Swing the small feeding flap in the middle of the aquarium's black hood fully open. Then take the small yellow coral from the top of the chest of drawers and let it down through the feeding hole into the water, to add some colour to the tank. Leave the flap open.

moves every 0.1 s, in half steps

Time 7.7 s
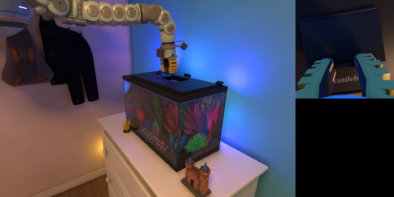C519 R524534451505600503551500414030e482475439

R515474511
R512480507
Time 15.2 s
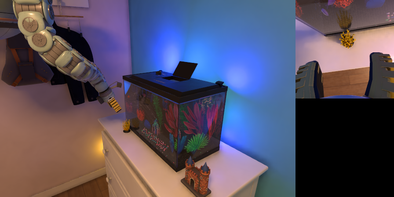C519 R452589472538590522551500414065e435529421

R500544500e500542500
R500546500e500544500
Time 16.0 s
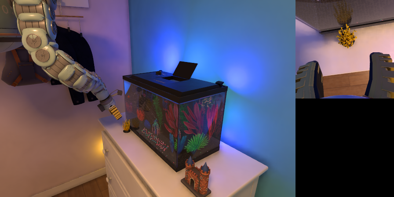C519 R452599472538590522551500414065e436540421

hold
R517512507498500504500
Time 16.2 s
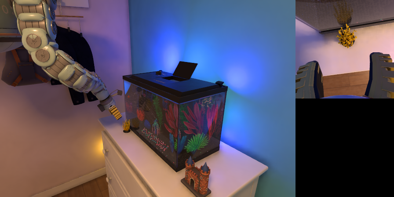C519 R453600472537590522551500414065e436540421

R534524512495500507500
R540530517495498507500
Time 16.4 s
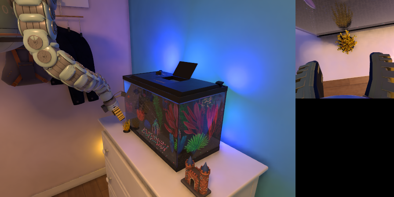C519 R457603474535592520551500414065e436540424

R539534515495498507500
R532532516
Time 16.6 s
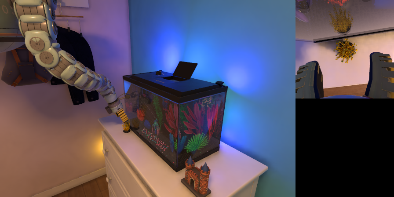C519 R462607476533593519551499414065e437540428

R525532513499500502497
R519530512
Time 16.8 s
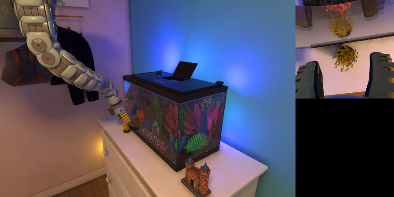C519 R464610477532593519551500414065e436541432

R514524508
R507514503
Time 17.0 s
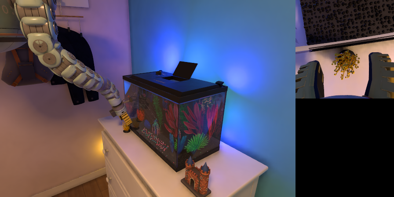C519 R465612478532593519551500414063e435541436

hold
R499500502
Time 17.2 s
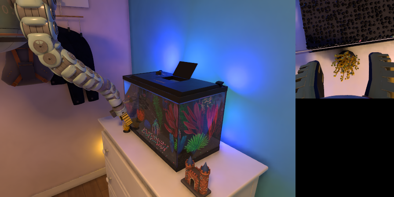C519 R465613478532593519551500414063e434541436

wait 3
R500500500500500500462
hold
hold
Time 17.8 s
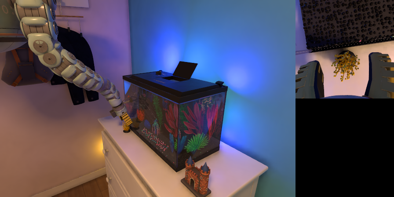C519 R465613478532593519551500414063e434541436

hold
hold
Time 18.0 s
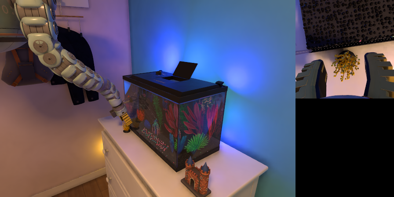C519 R465613478532593519551500414055e434541436

hold
hold
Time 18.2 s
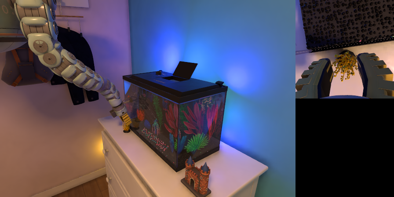C519 R465613478532593519551500414036e434541436

hold
hold
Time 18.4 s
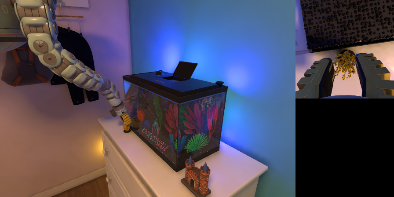C519 R465612478532593519551500414033e434541436

hold
R497492497
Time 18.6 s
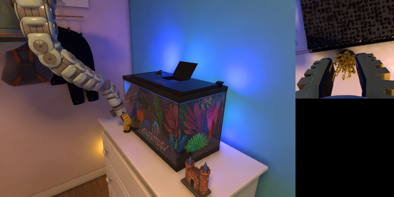C519 R465612478532593519551500414032e434541436

R490470493500500500494
R484452491e526480461
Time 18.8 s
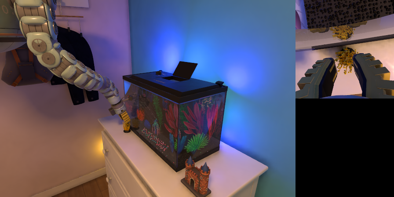C519 R464609478532593519551500414027e436541433

R481442488
R480438487499500502500
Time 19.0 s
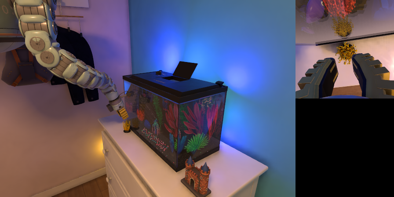C519 R462601476533593519551500414025e439538429

R481444488
R489466491
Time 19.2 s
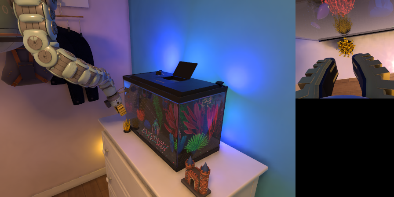C519 R460596475532593519551500414025e441535426

R496486498
hold
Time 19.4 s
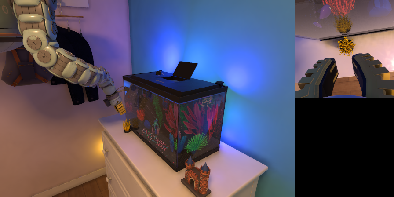C519 R460595475532593519551500414025e441534425

hold
R502510501501500498510
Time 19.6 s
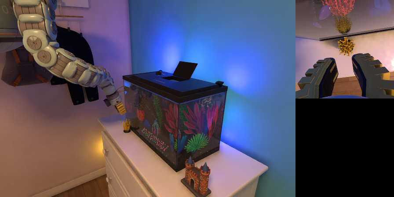C519 R460595475532593519551500414025e441534425

R506520502502500496520
R507524503
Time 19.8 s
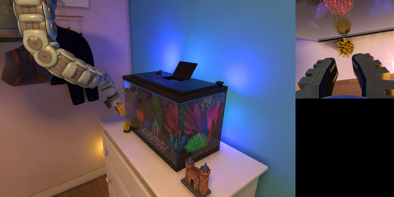C519 R460598475533592519551500414025e440536425

R507520505503500497530
R505522504503500497500
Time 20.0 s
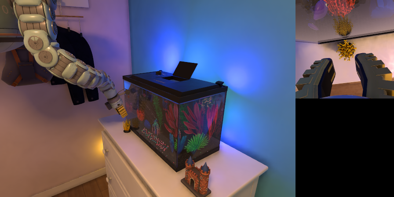C519 R461599476534592520551500414033e440537426

R506524502502500496530
R510528507502500496500
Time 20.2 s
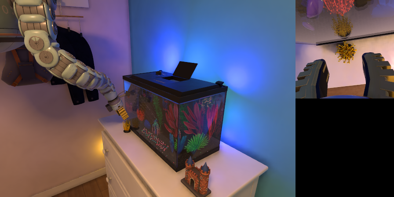C519 R462603476535591521551500414055e439538427

R512532507502500496500
R515536506
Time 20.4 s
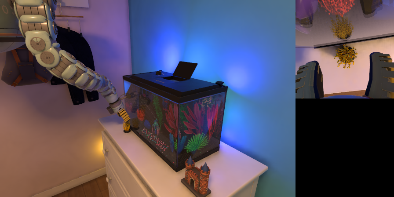C519 R463607477536591521551500414065e437540429

R516536509
R517532512
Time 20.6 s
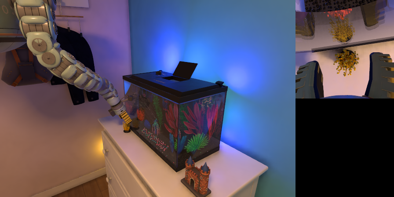C519 R465611478536591521551500414065e435541432

R513528506
R507514505
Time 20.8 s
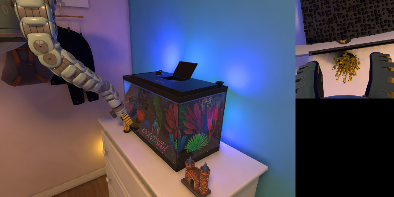C519 R466613478536591521551500414065e434542436

hold
hold
hold
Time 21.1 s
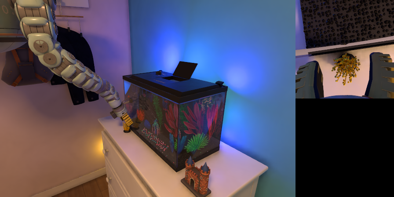C519 R466613478536591521551500414065e433542436

R500500500500502500462
hold
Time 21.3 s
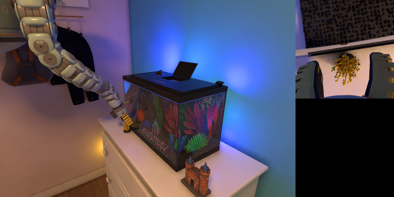C519 R466613478536591521550500414065e433542437

hold
hold
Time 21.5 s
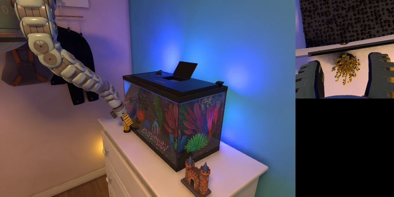C519 R466613478536591521550500414059e433542437

hold
hold
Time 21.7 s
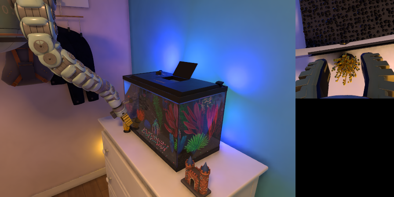C519 R466613478536591521550500414043e433542437

hold
hold
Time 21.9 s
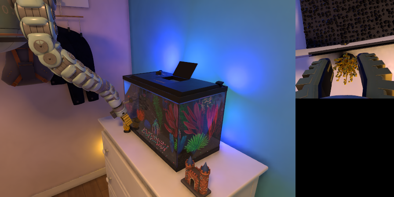C519 R466613478537591521550500414037e433542436

hold
hold
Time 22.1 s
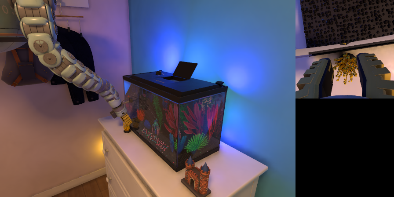C519 R466613478537591521551500414036e433542436

hold
R500504500500500500493
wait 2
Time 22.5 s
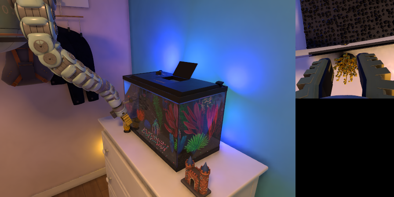C519 R466613478537591521551500414036e433542436

hold
hold
